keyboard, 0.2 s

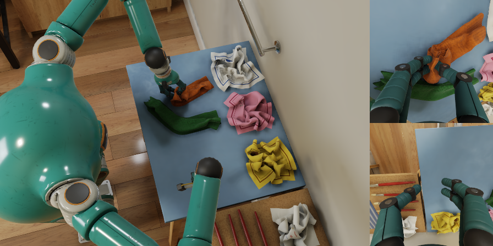R 115 1299 338, -1 100 0, -27 0 96, 40, tips 0 -29 145, 12 28 147, -12 28 147. L 31 1389 748, 31 95 -3, 95 -31 -10, 2, tips 0 13 146, 12 -6 147, -12 -7 147. Base. Camera 2180, 4 91 41, 100 -5 0

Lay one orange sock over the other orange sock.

L> d1 r10 s1 q2 j5 x2
